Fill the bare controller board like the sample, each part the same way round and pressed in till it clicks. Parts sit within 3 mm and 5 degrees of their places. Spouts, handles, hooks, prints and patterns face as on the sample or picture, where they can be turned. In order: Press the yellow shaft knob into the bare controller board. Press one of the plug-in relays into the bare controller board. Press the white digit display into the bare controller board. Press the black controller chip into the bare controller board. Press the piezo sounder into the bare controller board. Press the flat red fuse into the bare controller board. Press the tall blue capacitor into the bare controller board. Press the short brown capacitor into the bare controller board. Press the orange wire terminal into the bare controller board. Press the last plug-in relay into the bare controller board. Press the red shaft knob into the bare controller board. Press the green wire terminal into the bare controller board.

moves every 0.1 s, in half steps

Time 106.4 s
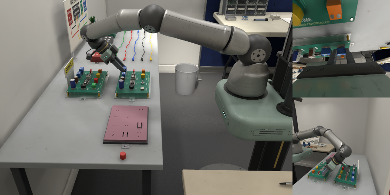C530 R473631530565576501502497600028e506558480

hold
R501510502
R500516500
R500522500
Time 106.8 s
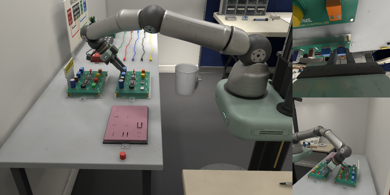C530 R473631530565576501502497600028e506559481

R500524500500498504500
R500528500
R500532500
R500530500500500504500
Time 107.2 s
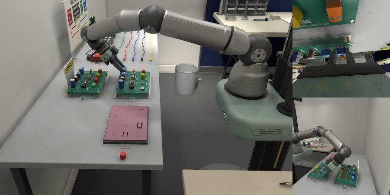C530 R473632530564577500502498600028e506559481

R500532500
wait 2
R500520500501498502500
R500510500
R500504500
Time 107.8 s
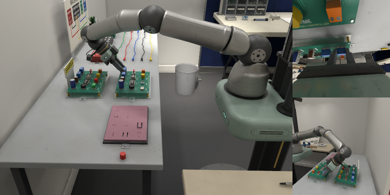C530 R473632530564577500502498600028e506559481

R500500500502500499500
R500498500
hold
hold
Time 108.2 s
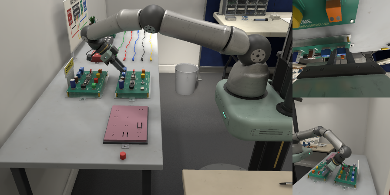C530 R473632530564577500502498600028e506559481

R500498500500498500510
R500498500500498500508
hold
hold
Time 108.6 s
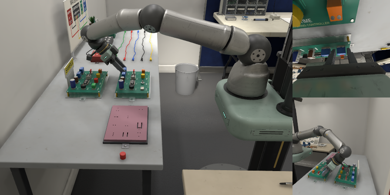C530 R473632530564577501501498600036e506558480

hold
hold
R500486500500502500500
R499468498
R502458484499498503500
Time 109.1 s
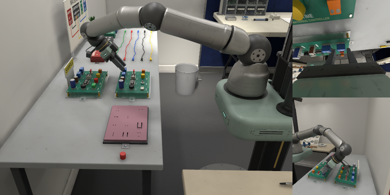C530 R473627530564577500502498600036e506557480

R503460462495494504500
R504470431493492509500e516442439
R505484407492488512500
R508492388491484515500
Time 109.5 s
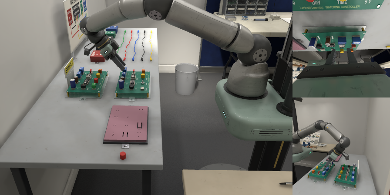C530 R474622513558581501494503600036e510544468

R508498384491484515500
R507502382491484515500
R507504382491482515500e543450432
R508506384491482515500e545456436
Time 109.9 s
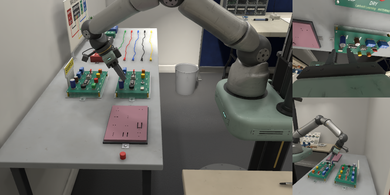C530 R476622487548588502480508598036e519531452

R508508384491482515500e545460442
R508508384492482516500e545462447
R508510384494482516500
R507512382493482514500
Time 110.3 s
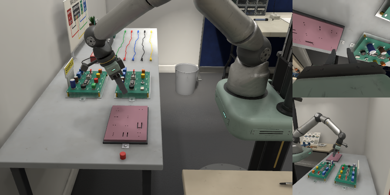C530 R478624461537593503466510593036e529522440

R507512382495482515500
R508512384495482515500
R510514383495480515500e537490454
R508516384495480515500e536496452
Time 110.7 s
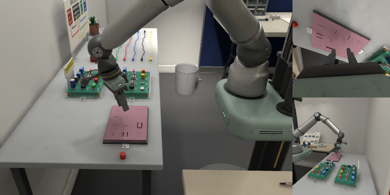C530 R480627435525597505451509587036e538519431

R508518384495480515500e533500454
R507520387497482514500
R509522386497482514500
R508524388497480514500
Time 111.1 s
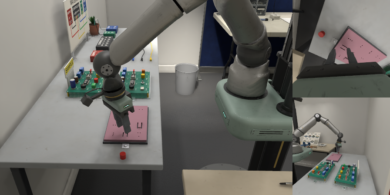C530 R482632410514599505438505579036e544520420

R506524396499482513500
R506522415500486511500
R504518442499490507500
R502510473
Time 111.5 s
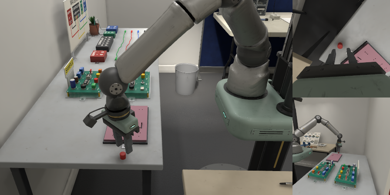C530 R483636394507600506431500572036e548523413

R501504491499498503500
hold
hold
R498514501
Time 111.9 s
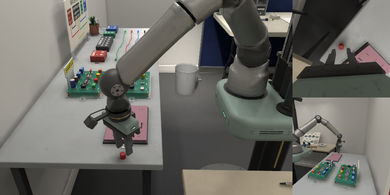C530 R483637394506600506431500572036e548523412

R498526501e493518488
R498528501
R500522500500502500500
hold
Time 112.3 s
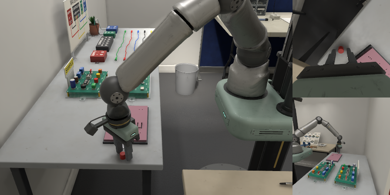C530 R483642394506600506431500573036e547527410

R500504500
hold
hold
R500500500500500500464
hold
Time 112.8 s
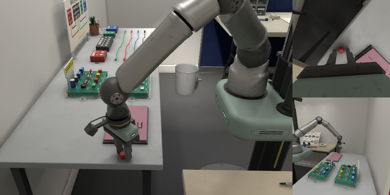C530 R483642394506600506431500573018e546527410

hold
hold
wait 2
R501488513500502500500
R504476531500506500500
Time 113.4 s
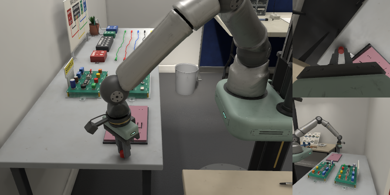C530 R483641396506600506432500573017e547526411

R508468562500512500500
R512468586500518500500
R513470605500522500500
R515476613500524500500e509460546
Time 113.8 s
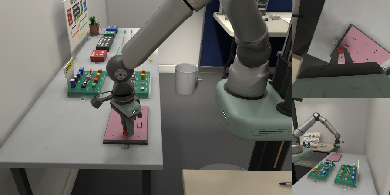C530 R486634415507600505443500582017e549517420

R515480619500524500500e506466545
R515482619500524500500
R517484619500524500500
R516486617502524499500
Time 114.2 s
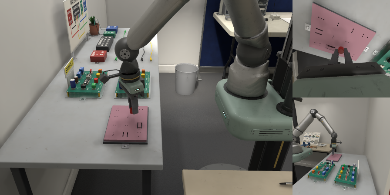C530 R489630442507600503459500591017e550509431

R514488618502524499500
R514490618500524500500e492488542
R515492619500526500500
R515494619502526499500
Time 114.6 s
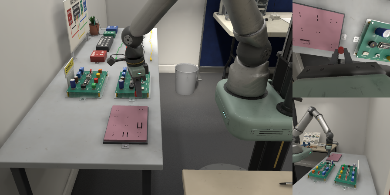C530 R492628468508600502478500597017e548506441

R515496619502524499500
R517498619500524500500
R516502615500524500500e471508545
R512508608502522499500e467516540
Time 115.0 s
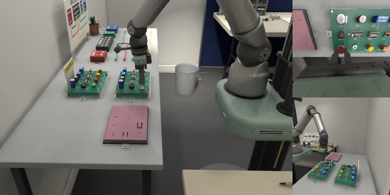C530 R496628494508600500496500600017e543506452

R511512582502516499500e471516534
R508512555500510500500e480514524
R504506524500506500500e488508512
R500502506
